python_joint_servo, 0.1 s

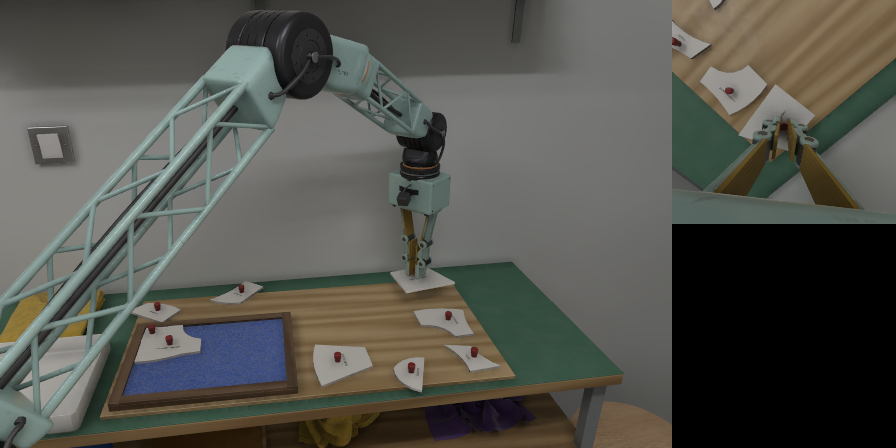R joints 46 51 69 0 59 5, 699 -704 87, 2 -2 -100, 79 62 0, 13. Torso joints 12. Base. Camera -423 -347 691, 91 -13 -39, -15 -99 -1
arm.servo_j([0.810, 0.886, 1.198, -0.001, 1.035, 0.094])
arm.gripper.move(0.013)
torso.move(0.012)
base.move(0.000, 0.000, 0.000)

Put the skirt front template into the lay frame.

arm.servo_j([0.782, 0.799, 1.387, 0.000, 0.953, 0.139])
arm.gripper.move(0.000)
